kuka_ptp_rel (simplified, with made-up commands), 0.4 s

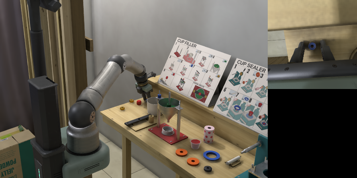R joints -31 68 1 52 -13 46 39, 700 363 17, 29 0 -96, 1 -100 0, 38. Torso joints 503. Camera -679 -1346 1075, 55 73 -41, 80 -60 0

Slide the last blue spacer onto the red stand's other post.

PTP_REL {A1 -0.02, A2 0.15, A3 -0.01, A4 -0.15, A5 -0.01, A6 0.03, A7 0.01}
GRIP(0.0)
